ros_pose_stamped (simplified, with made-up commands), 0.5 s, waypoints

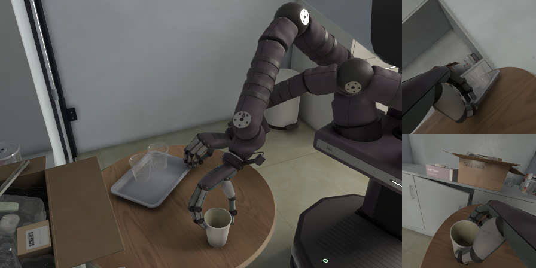R 733 -112 772, 31 38 -87, 92 -35 17, 61, tips 15 2 140, 21 79 141, 4 77 141, -13 72 136, -28 75 120. L 591 -407 726, 60 -23 -77, -71 28 -64, 8, tips 15 -29 139, 21 -51 141, 4 -53 141, -13 -49 136, -27 -48 121. Camera 1219 451 1528, -52 -66 -55, -78 63 -2
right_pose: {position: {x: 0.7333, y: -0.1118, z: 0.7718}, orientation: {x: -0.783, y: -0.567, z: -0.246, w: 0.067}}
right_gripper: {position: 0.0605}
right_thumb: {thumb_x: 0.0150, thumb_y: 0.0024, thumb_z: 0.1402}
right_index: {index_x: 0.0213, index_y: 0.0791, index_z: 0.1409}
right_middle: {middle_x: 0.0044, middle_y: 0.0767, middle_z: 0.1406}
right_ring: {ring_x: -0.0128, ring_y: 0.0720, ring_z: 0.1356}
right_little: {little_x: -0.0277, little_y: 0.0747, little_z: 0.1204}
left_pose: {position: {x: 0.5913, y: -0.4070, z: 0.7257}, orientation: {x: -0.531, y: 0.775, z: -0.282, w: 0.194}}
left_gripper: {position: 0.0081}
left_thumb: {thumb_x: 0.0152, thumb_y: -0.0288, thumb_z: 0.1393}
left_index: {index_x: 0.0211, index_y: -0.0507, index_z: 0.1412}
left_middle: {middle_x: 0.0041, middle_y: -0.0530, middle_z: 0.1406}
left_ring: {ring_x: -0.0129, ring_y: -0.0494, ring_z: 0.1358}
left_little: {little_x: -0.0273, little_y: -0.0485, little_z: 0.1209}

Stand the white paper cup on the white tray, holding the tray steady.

right_pose: {position: {x: 0.7343, y: -0.1118, z: 0.8013}, orientation: {x: -0.785, y: -0.564, z: -0.247, w: 0.065}}
right_gripper: {position: 0.0443}
right_thumb: {thumb_x: 0.0150, thumb_y: 0.0057, thumb_z: 0.1399}
right_index: {index_x: 0.0212, index_y: 0.0757, index_z: 0.1407}
right_middle: {middle_x: 0.0044, middle_y: 0.0747, middle_z: 0.1410}
right_ring: {ring_x: -0.0128, ring_y: 0.0727, ring_z: 0.1356}
right_little: {little_x: -0.0275, little_y: 0.0752, little_z: 0.1204}
left_pose: {position: {x: 0.5907, y: -0.4069, z: 0.7217}, orientation: {x: -0.532, y: 0.776, z: -0.280, w: 0.191}}
left_gripper: {position: 0.0000}
left_thumb: {thumb_x: 0.0160, thumb_y: -0.0353, thumb_z: 0.1375}
left_index: {index_x: 0.0212, index_y: -0.0462, index_z: 0.1390}
left_middle: {middle_x: 0.0041, middle_y: -0.0518, middle_z: 0.1403}
left_ring: {ring_x: -0.0122, ring_y: -0.0483, ring_z: 0.1360}
left_little: {little_x: -0.0273, little_y: -0.0484, little_z: 0.1209}
